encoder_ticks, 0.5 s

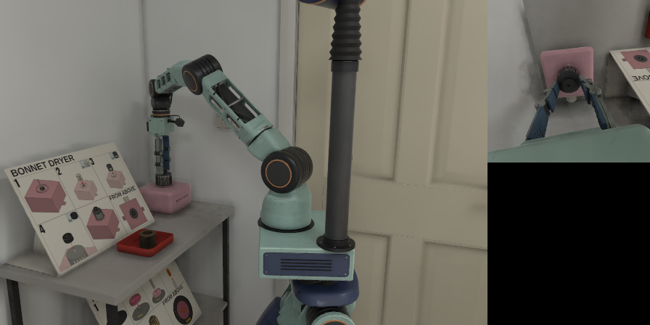R joints 27 45 -34 66 24 75 131, 458 -433 158, 0 0 -100, 17 99 0, 50. Torso joints 344. Base. Camera 87 1095 527, 5 -97 -22, -100 -5 0
2358,2559,1665,2797,2319,2906,3539,50,344,0,0,2048

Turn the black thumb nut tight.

2346,2528,1660,2813,2306,2895,3518,56,344,0,0,2048
